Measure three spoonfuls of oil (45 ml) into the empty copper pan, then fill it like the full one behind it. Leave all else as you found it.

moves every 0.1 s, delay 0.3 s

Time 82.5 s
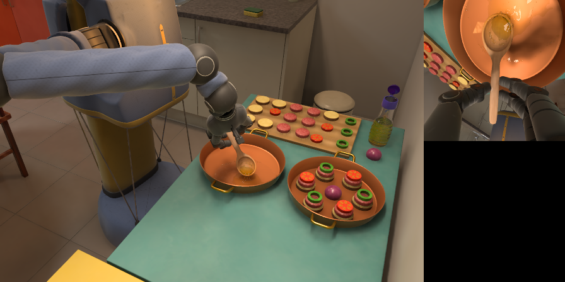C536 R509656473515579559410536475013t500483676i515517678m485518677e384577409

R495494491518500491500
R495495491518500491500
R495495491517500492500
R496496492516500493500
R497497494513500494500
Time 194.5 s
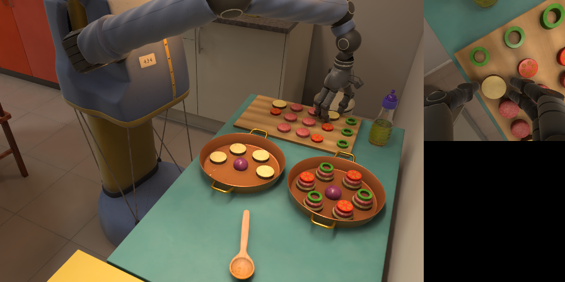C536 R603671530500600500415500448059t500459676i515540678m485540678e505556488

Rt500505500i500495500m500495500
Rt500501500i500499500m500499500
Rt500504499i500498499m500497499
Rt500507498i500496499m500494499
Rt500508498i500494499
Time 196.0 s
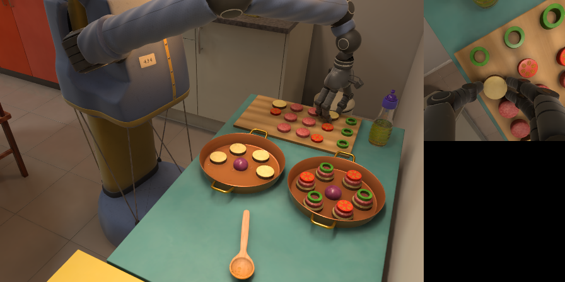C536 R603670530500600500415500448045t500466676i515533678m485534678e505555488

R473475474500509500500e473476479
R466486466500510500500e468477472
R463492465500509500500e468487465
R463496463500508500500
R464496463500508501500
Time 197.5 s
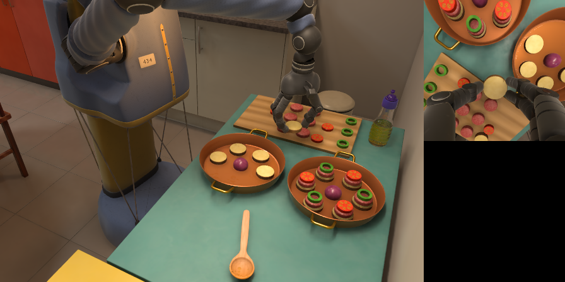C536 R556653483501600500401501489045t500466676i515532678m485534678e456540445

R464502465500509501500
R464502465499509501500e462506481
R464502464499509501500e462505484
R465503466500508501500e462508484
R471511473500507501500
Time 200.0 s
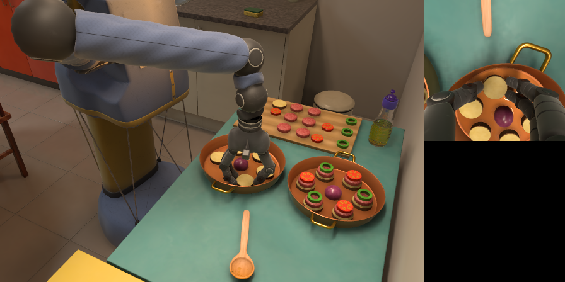C536 R519673445500600500403500524045t500466676i515532678m485534678e418555420

Rt500507499i500495499m500495499
Rt500502500i500498500m500498500
Rt500499500i500501500m500501500
Rt500498500i500502500m500502500
Rt500497500i500504500m500504500
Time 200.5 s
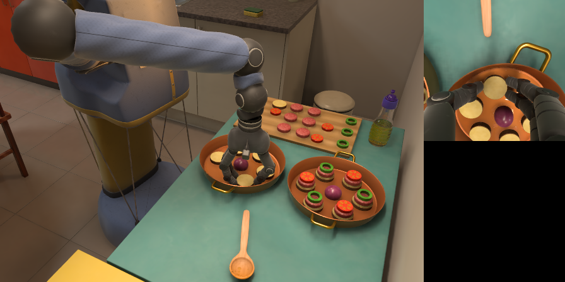C536 R519673445500600500403500524045t500466676i515532678m485534678e418555420

Rt500497500i500504500m500504500
hold
Ri500503500m500503500
hold
Rm500502500
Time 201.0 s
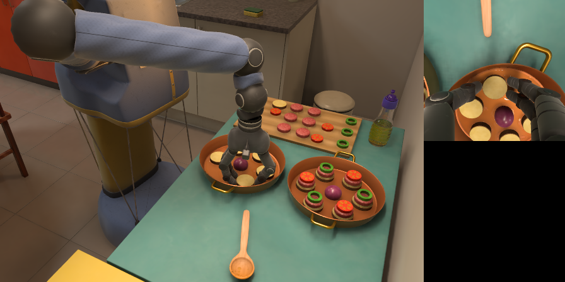C536 R519673445500600500403500524051t500462677i515536678m485536678e418555420

Rm500502500
hold
hold
R500493501
R499486501
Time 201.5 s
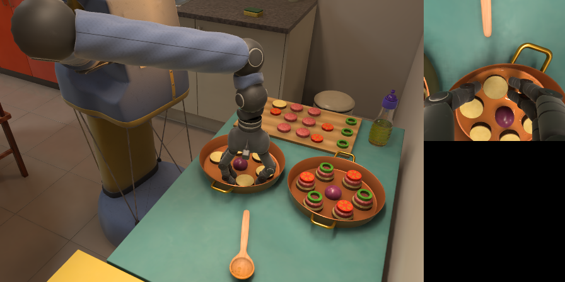C536 R519673445500600500403500524055t500461677i515538678m485539678e418555420

R499474502500502500500m500499500
R501465505500505500500t500499500m500498500
R506463516500508500500e502480511
R511468529500510500500e511469521
R515478540500510500500e520473521
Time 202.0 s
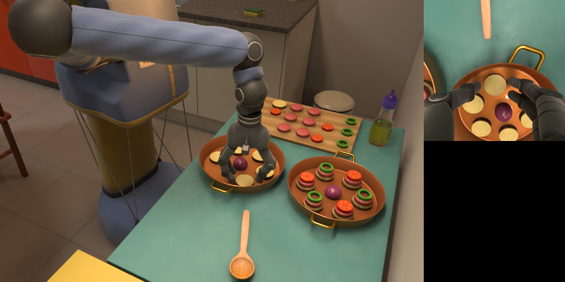C536 R519668445500600500403500525055t500461677i515538678m485540678e416553421

R516490547500509500500e526487515
R518496548500509500500e529496511
R518496548500510500500e530498511
R517496549501510500500e531498512
R517496549501509500500e531499513
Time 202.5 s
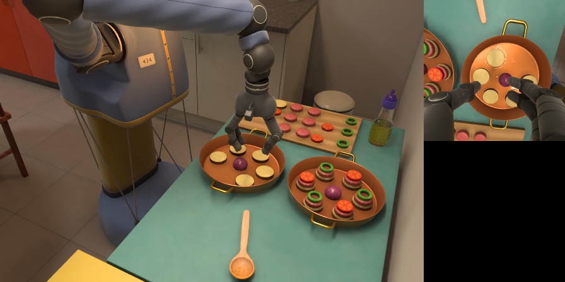C536 R525654462500600500409501541055t500461677i515538678m485538678e424540430

R518497549501509500500e532500514
R518498549500509500500e533500516
R518498549500510500500e533501517
R518499549501510499500e533502518
R518500548501510499500
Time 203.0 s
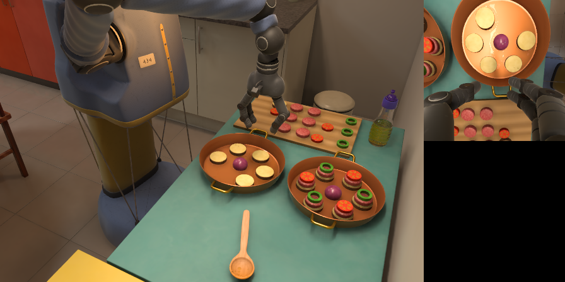C536 R535653488500600500418500557055t500461677i515538678m485538678e441537439

R517500548501510500500
R517501549501509500500
R517502549500509500500e534504525
R518503549500510500500e534503527
R518502549500510499500e533505527
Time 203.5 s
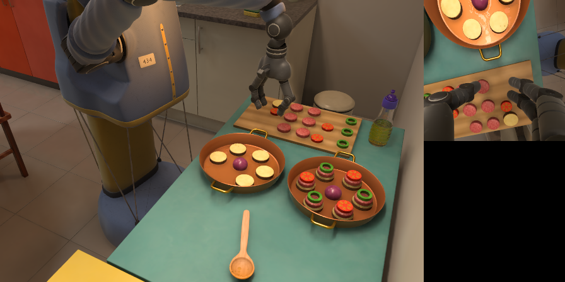C536 R545653514500600500430500572055t500461677i515538678m485538678e460537450

R517503548500510499500e532507527
R516505546501510500500e531509526
R513511536501510500500
R508518523500509499500
R503518511500505499500
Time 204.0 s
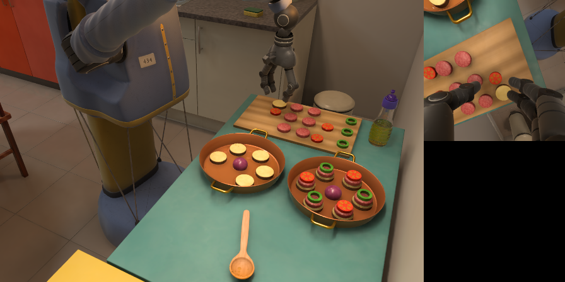C536 R554655540500600499445501583055t500461677i515538678m485538678e479539467

R501513504
R500506501
hold
hold
R500504500t500497500i500503500m500503500
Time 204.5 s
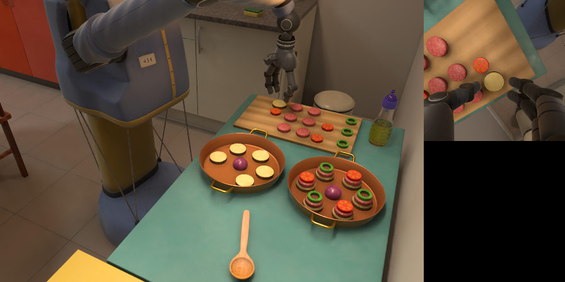C536 R558663551500600499456500590055t500461677i515538678m485538678e489545473

R501510500
R501515500
R500516501
R500513501
R500508501
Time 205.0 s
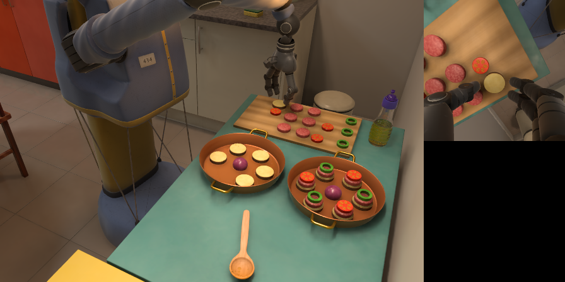C536 R559666551500600500455500589059t500459677i515540678m485540678e490547472

hold
hold
Rt500505500i500496501m500496501
hold
Rt500505500i500495500m500495500
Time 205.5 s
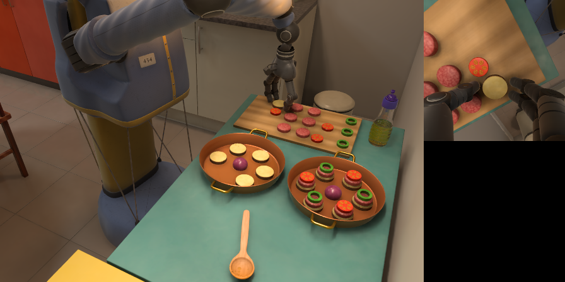C536 R559671551500600500455500590060t500458677i515541678m485540678e492551472

Rt500505500i500495500m500495500
Rt500505500i500494500m500495500
Rt500505500m500495500
Rt500500499i500495500m500499500
Rt500502500i500499500
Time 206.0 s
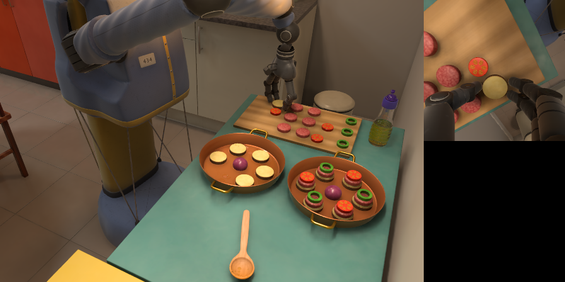C536 R559671551500600500455500589051t500464677i515538678m485537678e492551471

Rt500505499i500497499m500496499
Rt500508498i500495499m500494499
Rt500509498i500493499m500493499
Rt500508498m500493499
Ri500493499
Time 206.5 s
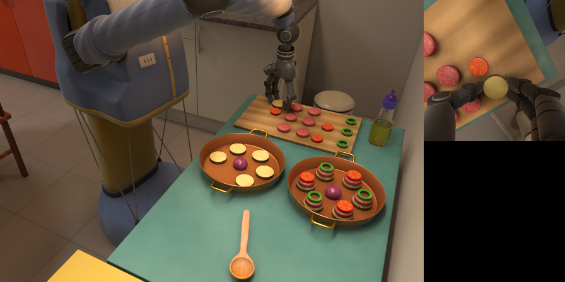C536 R559671551500600500455500590048t500466677i515535678m485537678e492551471

Rm500492499
hold
hold
R500495501
R499487500e495491502
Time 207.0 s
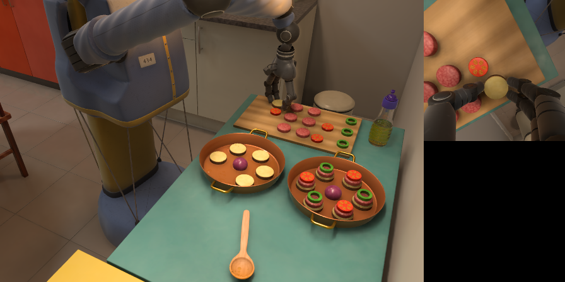C536 R559671551500600500455500590045t500468676i515534678m485536678e492551471

R498473499500501500500e489484501
R496463497500503500500e485480499
R489466484500504500500e478482488
R481475468499504500500
R475485458500504500500e462486471
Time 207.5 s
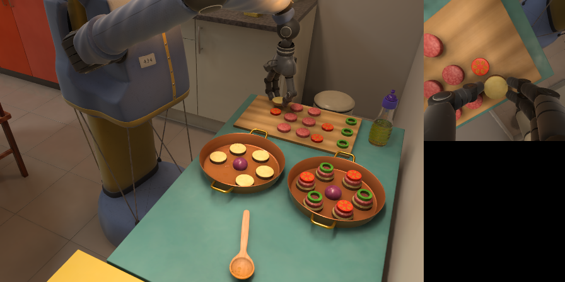C536 R559666550500600500456500590044t500468676i515534678m485535678e489547472

R473492456500504500500e458481475
R473495456500504500500e459487474
R473496456500504501500e461496470
R473497455500504501500e462502469
R473497455499504501500e461503470
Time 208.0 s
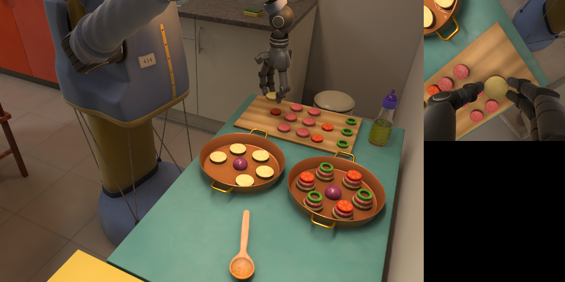C536 R548654533501600500463500593044t500468676i515534678m485535678e471537460

R473497455499504501500e461504472
R473498456499504500500e460504474
R473499456499504500500e459506475
R473499456499505501500e459507476
R473500455499505501500e459508478
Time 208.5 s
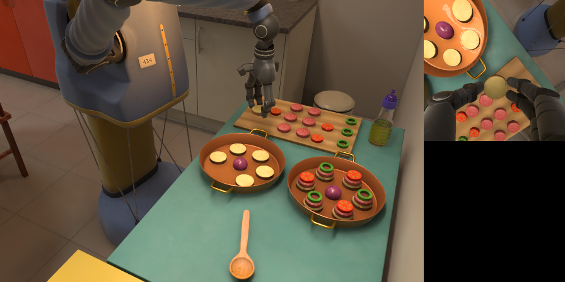C536 R533653507501600500470500595044t500468676i515534678m485535678e449536444

R473501456499504501500e459509479
R473502455499504501500e459510481
R473502456499504500500e458503487
R473502456500504500500e458495494
R474502457499504500500e460499494
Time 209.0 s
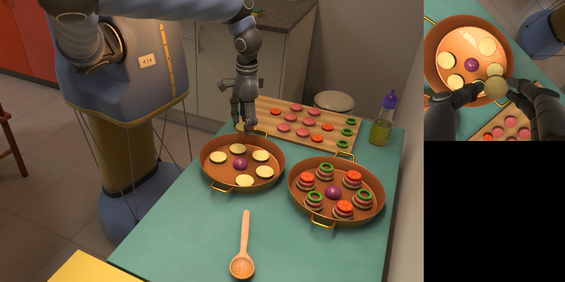C536 R518654482501600500478500598044t500468676i515534678m485535678e425540431

R477508463499504500500e469510490
R482516470499504501500e479516488
R490524482499503501500e493517489
R497530495
R500528501499501500500e507523488
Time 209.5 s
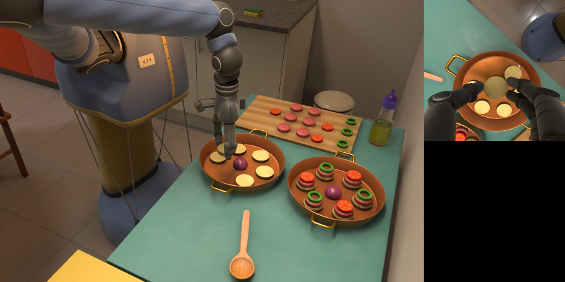C536 R504657458501600501486500599044t500468676i515534678m485535678e403542425

R500522502
R499514501
R499507502
R500502502
R500501502
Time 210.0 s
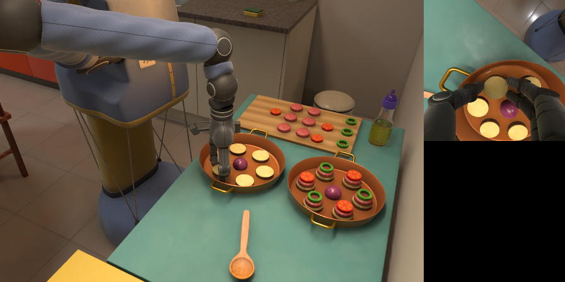C536 R501672453500600500489500599044t500468676i515534678m485535678e404552419

hold
R500500501
hold
hold
R500499501
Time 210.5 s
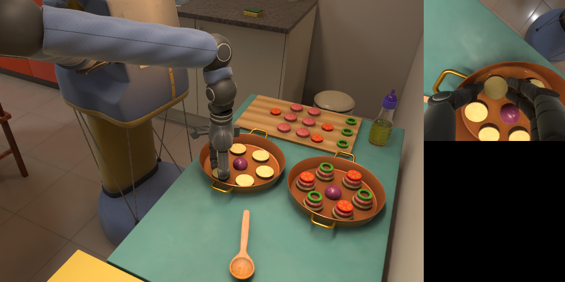C536 R501673453500600500489500599044t500468676i515533678m485535678e404553419

hold
hold
hold
hold
hold
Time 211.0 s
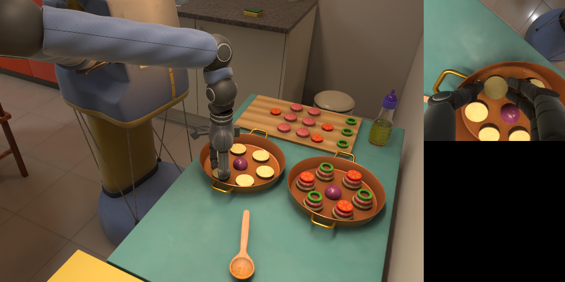C536 R501673453500600500489500599044t500468676i515533678m485535678e404553419

hold
hold
Ri500495499m500495499
Rt500503500i500498500m500498500
Rt500499500i500501500m500501500
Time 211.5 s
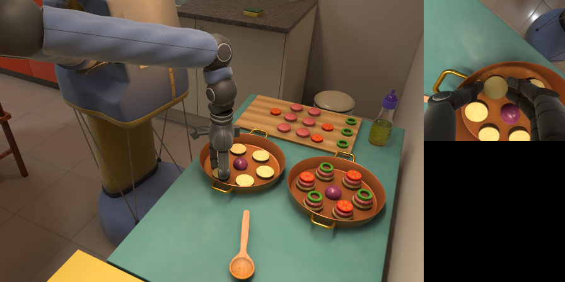C536 R501673453500600500489500599044t500468676i515533678m485535678e404553419

Rt500498500i500502500m500502500
Rt500497500i500503500m500503500
Rt500497500i500504500m500504500
hold
Ri500503500m500503500
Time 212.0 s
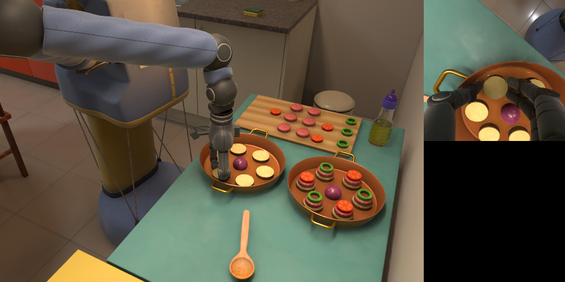C536 R501673453500600500489500599047t500466677i515534678m485536678e404553419

hold
Ri500502500m500502500
hold
hold
R500493501
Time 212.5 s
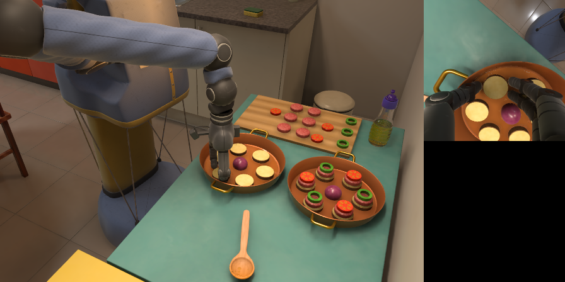C536 R501673453500600500489500599054t500463677i515538678m485539678e404553419

R500486502t500500499
R500474502500499500500t500498499i500499500m500498500
R502465504500497500500t500498500
R510463512500495500500e505480512
R521468523500493500500e520478515
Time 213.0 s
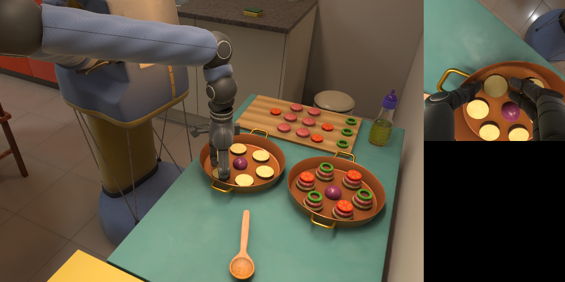C536 R501671453500600500489500599055t500463677i515539678m485540678e403552419

R530479531500492501500m500499500e533483515
R534490536500492501500e541489514
R535496538500492500500e542492514
R535496537500492499500e541493515
R534497537500491499500e541495515
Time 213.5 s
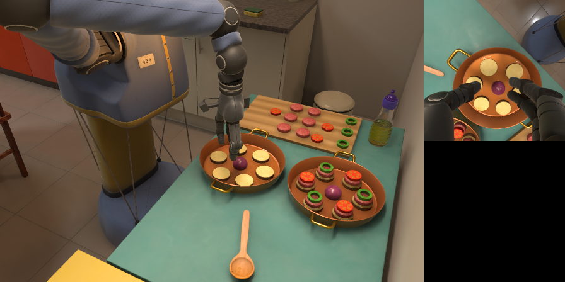C536 R510655462500600500479500598056t500461676i515538678m485539678e410541426

R535497538500491499500e542497517
R535499538500492500500e542498518
R535500538500492500500e541500519
R534502538500491499500e540501520
R535502538501491499500e539501522
